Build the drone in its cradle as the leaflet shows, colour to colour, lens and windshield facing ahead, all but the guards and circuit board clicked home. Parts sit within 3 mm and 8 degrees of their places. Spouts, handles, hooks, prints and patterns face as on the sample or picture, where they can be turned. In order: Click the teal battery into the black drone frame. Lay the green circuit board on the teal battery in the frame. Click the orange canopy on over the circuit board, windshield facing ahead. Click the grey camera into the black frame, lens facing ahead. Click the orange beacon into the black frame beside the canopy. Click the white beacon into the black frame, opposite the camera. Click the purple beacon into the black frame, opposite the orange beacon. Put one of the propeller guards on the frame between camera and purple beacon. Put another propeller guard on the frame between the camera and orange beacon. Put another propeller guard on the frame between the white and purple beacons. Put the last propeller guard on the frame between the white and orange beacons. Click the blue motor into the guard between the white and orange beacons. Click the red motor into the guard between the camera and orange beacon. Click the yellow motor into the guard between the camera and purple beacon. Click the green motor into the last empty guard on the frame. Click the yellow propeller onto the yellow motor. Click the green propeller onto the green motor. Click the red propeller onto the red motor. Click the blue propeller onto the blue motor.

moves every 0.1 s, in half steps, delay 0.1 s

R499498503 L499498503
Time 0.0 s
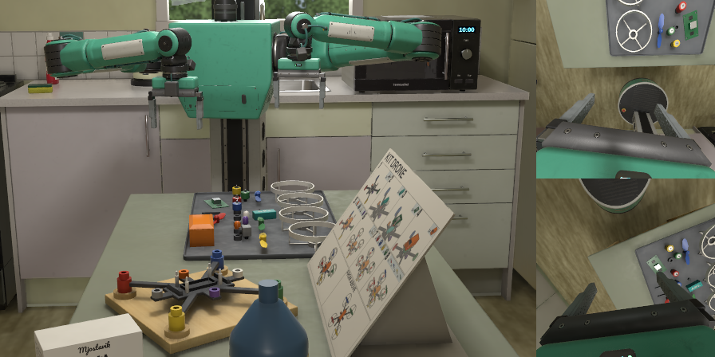C514 R442594752500600500599500485110e360553796 L522587778501600500401501516110e609544807

B500498502
B500493507
R497498502 B500486513
B500479520
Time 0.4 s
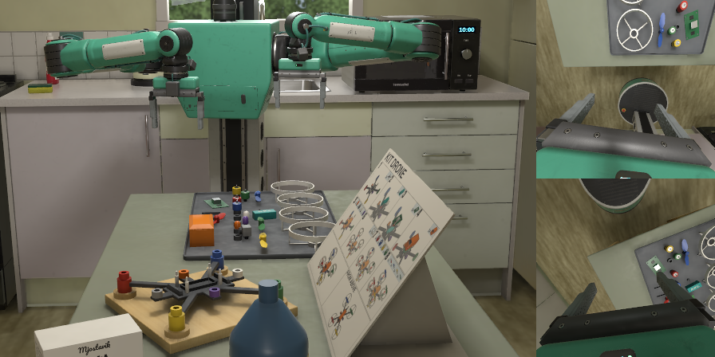C514 R442594752500600500599500486110e360553795 L522587779500600500401500514110e608544809

B501472527
B502466533
L497498502 B502460539
B502455545
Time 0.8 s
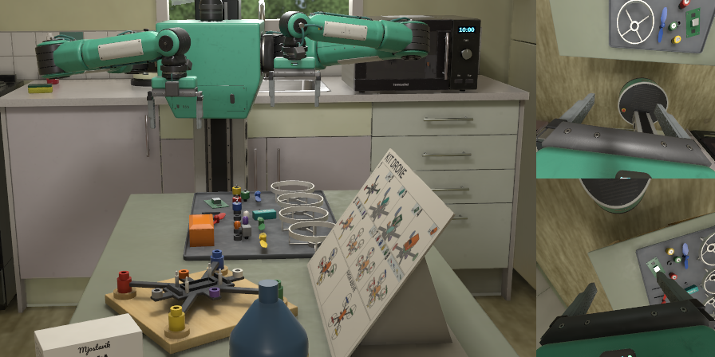C514 R441594751500600500600500495110e356553789 L518587786501600500400501506110e603544821

B502449550
B503444554
B503440559
B504437563
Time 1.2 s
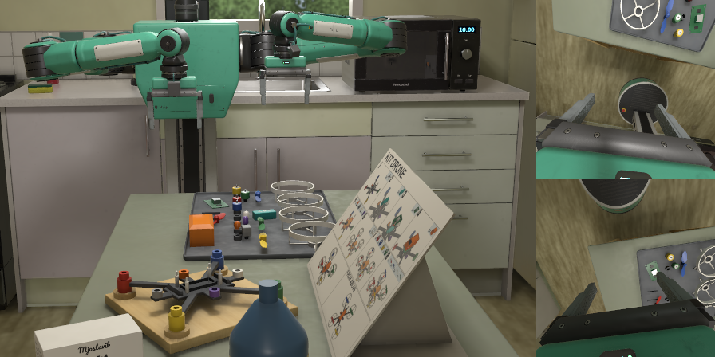C514 R441594750500600500599500510110e351553775 L511587797501600500400501490110e590544843

B504433565
B505431567
B505429570
B505428571
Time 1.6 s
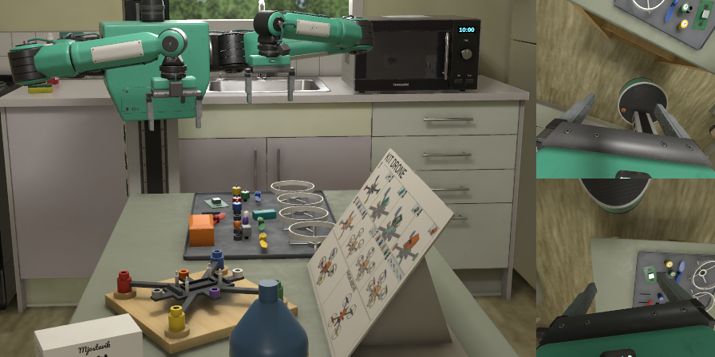C514 R441594749500600500595500530110e348553756 L500587809500600500404501470110e569544870

B505428571
L498498501 B505428571
B505428570
B505430569
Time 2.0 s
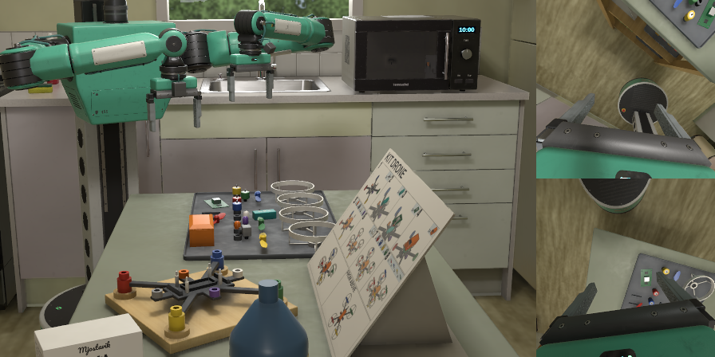C514 R441594748500600500587500550110e349553735 L487587819500600500413501451110e540544893

B504432567
B504435564
B504439560
B503443556
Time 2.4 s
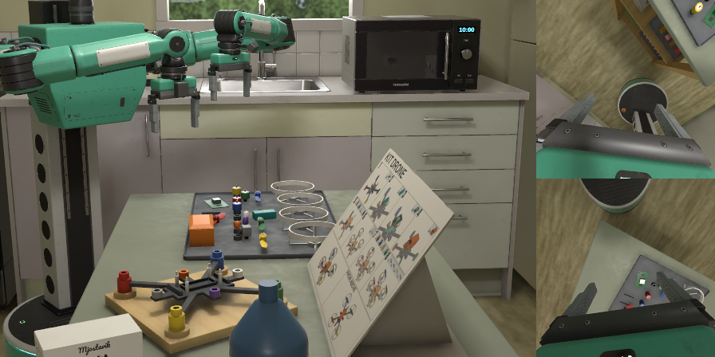C514 R441594747500600500575500566110e354553715 L472587825500600501425501434110e509544909

B502447552
B502452547
B502458542
B502464536
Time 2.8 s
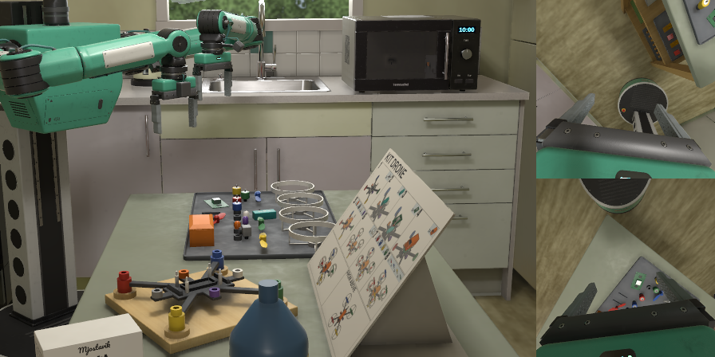C514 R441594746500600500564500577110e360553701 L460587828500600501435501424110e483544917

B501470529
B501476523
B500483517
B500490510
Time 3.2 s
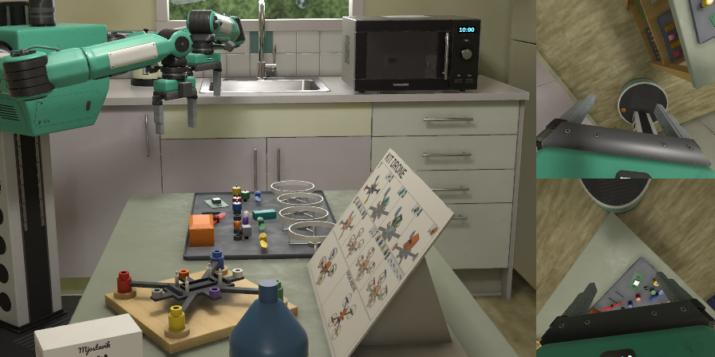C514 R441594745500600500558500581110e365553693 L454587829500600501441501419110e467544920

B500496504
B502494507
B505486517
B508476528
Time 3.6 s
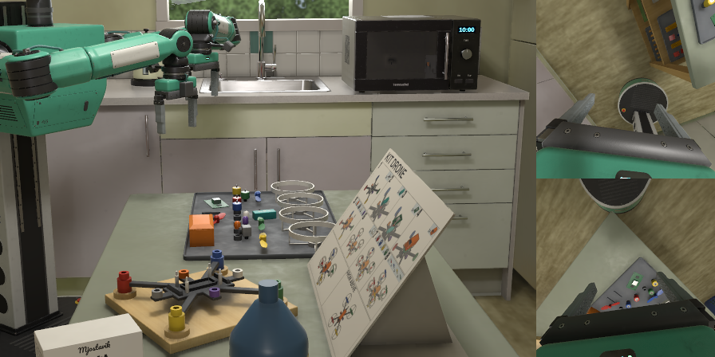C514 R442594746500600500556500583110e367553691 L452587829500600501444500417110e463544920

B510468538
B513460547
B516453556
B519447564
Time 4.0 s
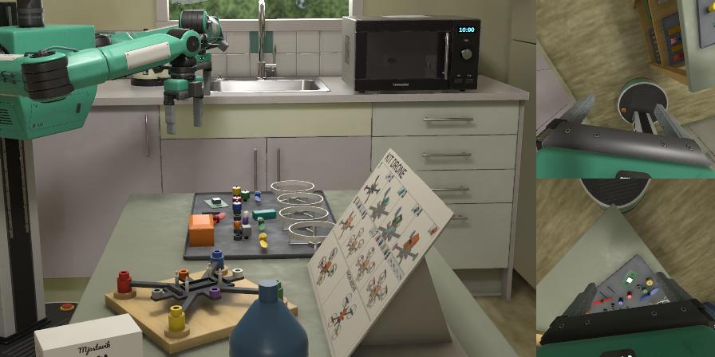C514 R448594745500600500545500589110e378553683 L447587829500600501455501411110e449544921

B521443570
B523439574
B523437577
B524436579
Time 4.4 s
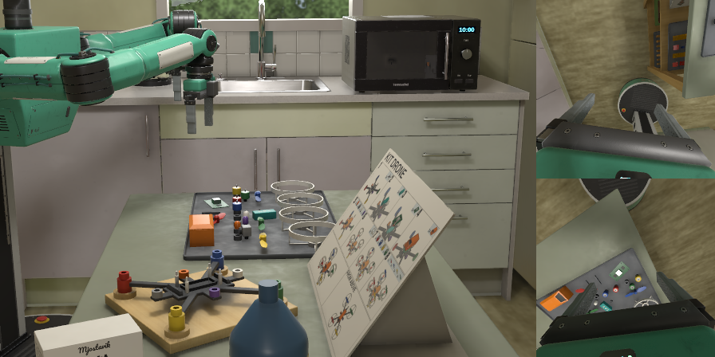C514 R458594747500600500525500597110e402553671 L439587829500600501475501403110e422544919

B524435579
B524436578
B523439574
B521442570
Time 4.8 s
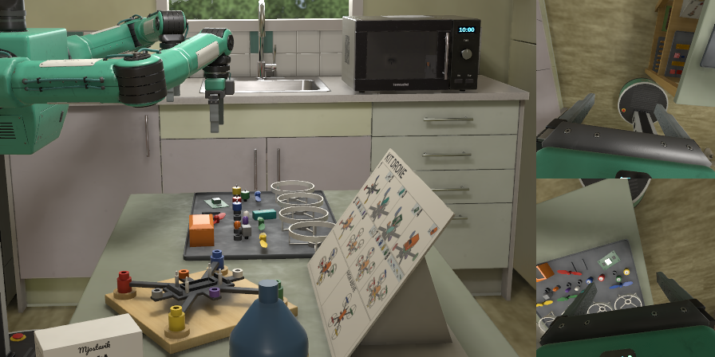C514 R467594750500600500504500600110e432553665 L431587827500600501496501400110e393544910

B519447564
B516453557
B514460549
B511468540
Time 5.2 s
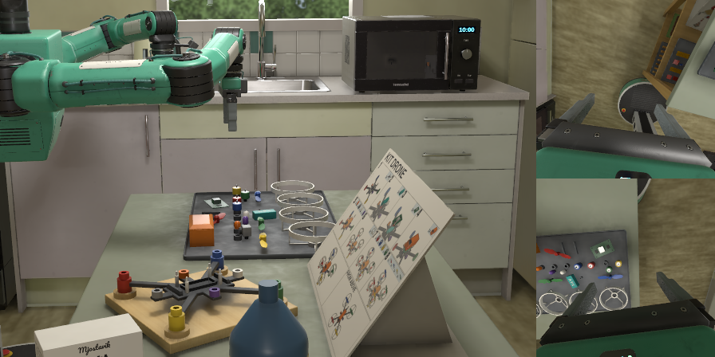C514 R475594755500600500484500599110e457553665 L425587823500600501515501401110e371544897

B508476529
B505484518
B502493508
hold
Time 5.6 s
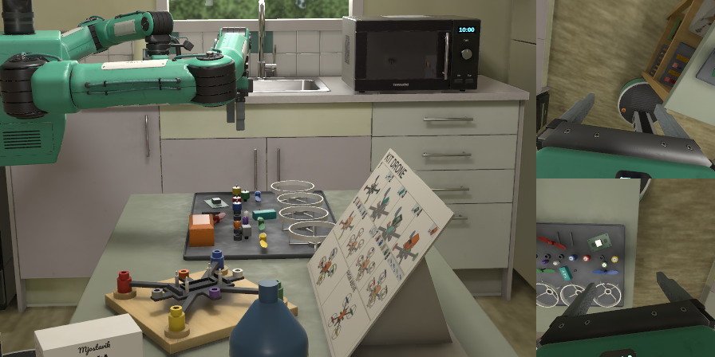C514 R478594758500600500475500597110e469553666 L422587821500600501524501403110e361544890

hold
hold
hold
hold
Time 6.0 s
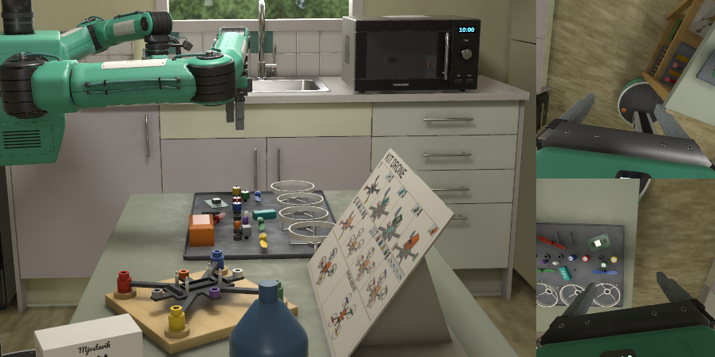C514 R478594759500600500475500597110e469553666 L422587821500600500525501403110e361544890

hold
hold
R504496483500500500460
R511494465500500500460
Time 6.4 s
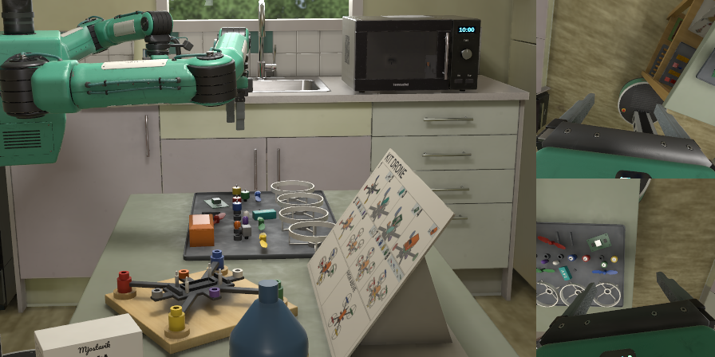C514 R478594758500600500475500597110e469553666 L422587821500600501525501403110e361544890

R522490438500498500460
R528488418500498500460
R534486405500498500472
R535486399
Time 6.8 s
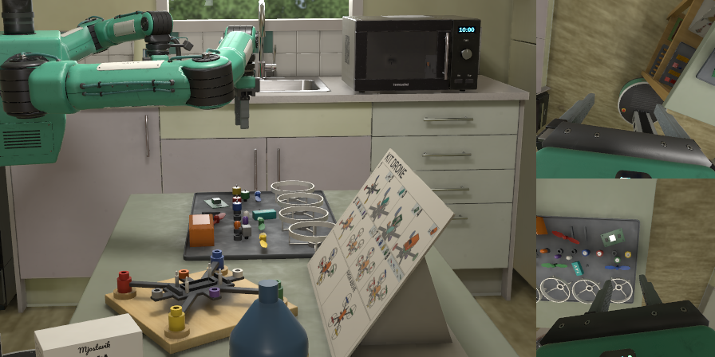C514 R484592744500600500474500597042e468552656 L422587821500600500525501403110e361544890

R538486395500498500500
R538486395
R537484398500498500500
R537484398500498500500
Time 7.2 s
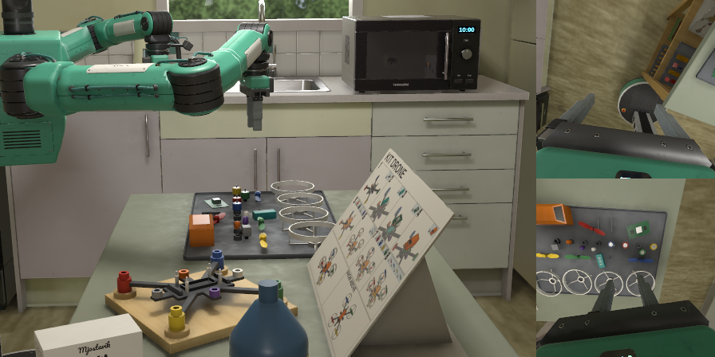C514 R492589722500600500473500596042e463553637 L422587821500600500525501403110e361544890

R537486398500498500500
R537486398500498500500
R537486398e467490445
R537484398500498500500e468490449
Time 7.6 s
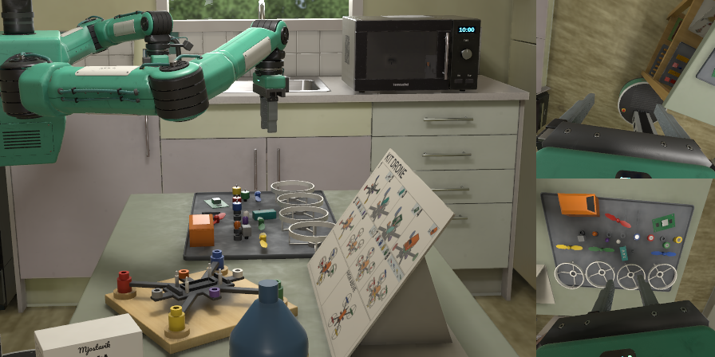C514 R501586700500600501471499596042e457553623 L422587821500600501525501403110e361544890

R537484398499496498500
R537486398
R537486398498498501500
R537484398
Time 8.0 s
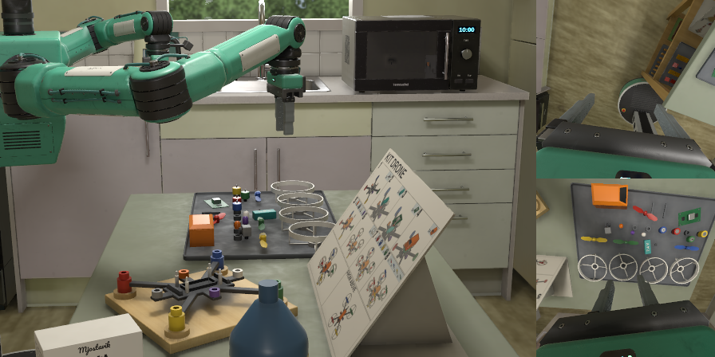C514 R510584678500600501469500595042e449552612 L422587821500600501525501403110e361544890

R537486398499498498500
R537486398499498498500
R535484399
R536484401500498500500
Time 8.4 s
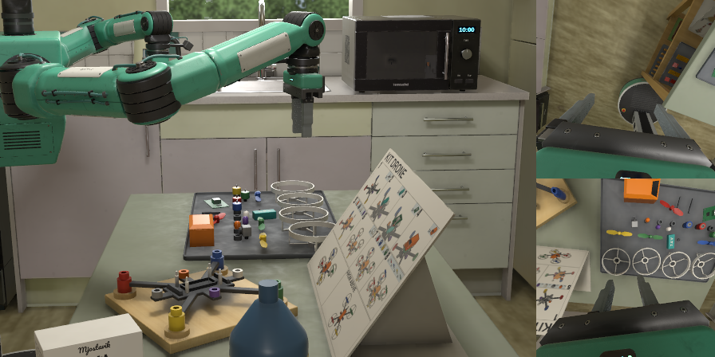C514 R517581659500600500468500595042e444551606 L422587821500600501525501403110e361544890

R535486406e491486494
R521492439e492480495
hold
R498496501
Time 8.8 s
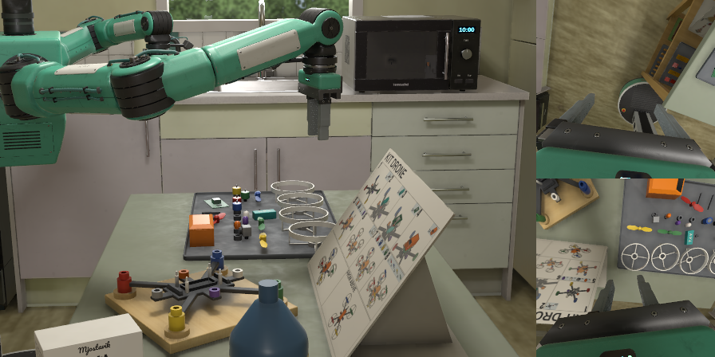C514 R525579640500600501467499594042e442549604 L422586821500600501525501403110e361544890

hold
hold
hold
hold
R496496500
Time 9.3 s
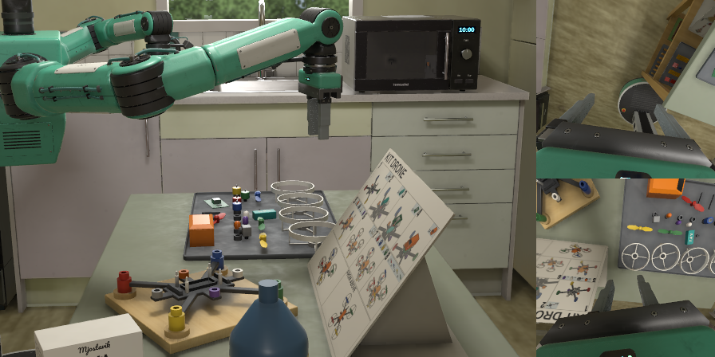C514 R525578640500600500467500594042e442548604 L422587821500600501525501403110e361544890

R494496502
hold
hold
hold
R490500514499504498500
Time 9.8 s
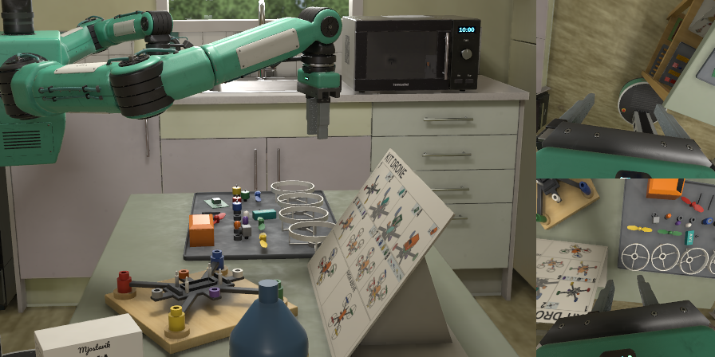C514 R524578640500600500467500594042e442548603 L422587821500600501525501403110e361544890

R482502531499510498500
R469504553500518500500
R461506572500526500500
R452506585500532500500
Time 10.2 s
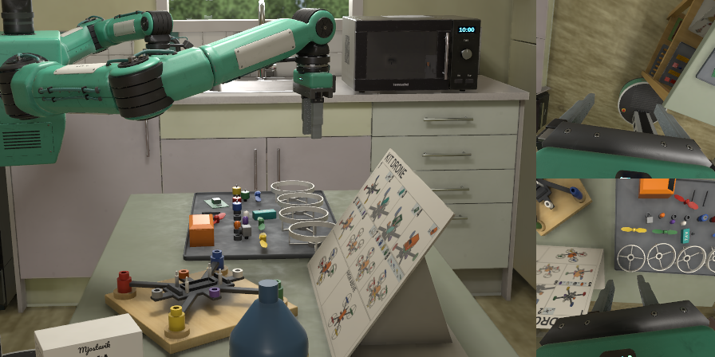C514 R521579647500600500474500597042e442549603 L422587821500600501525501403110e361544890

R449508592500534500500
R449510594501534502500
R449510594501534502500
R448508593500534500500e519494523
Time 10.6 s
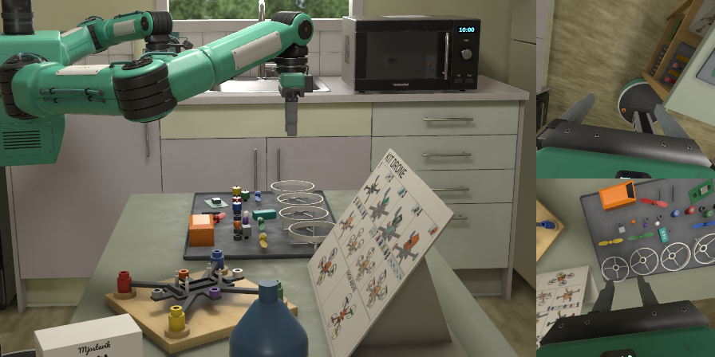C514 R510581666500600500498500600042e444550605 L422587821500600501525501403110e361544890

R448508593500534500500
R448508593500534500500
R449510592501534502500
R454508581501530502500
